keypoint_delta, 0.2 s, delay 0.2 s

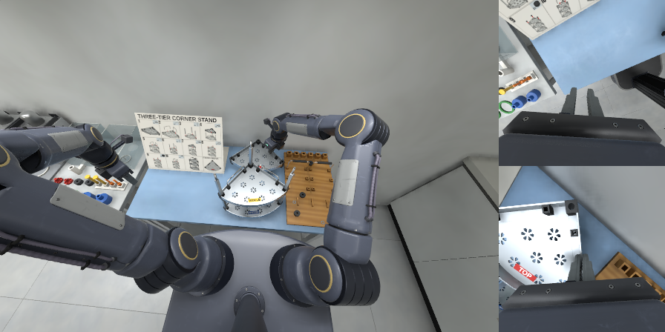R 115 689 549, -10 99 14, 77 -1 64, 3. L -447 553 302, 0 100 0, 82 0 -57, 20. Base. Camera 785, 0 84 55, 100 0 0

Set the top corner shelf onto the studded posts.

R500397500502499503495500497 L500500500500500500500500500 B500500500
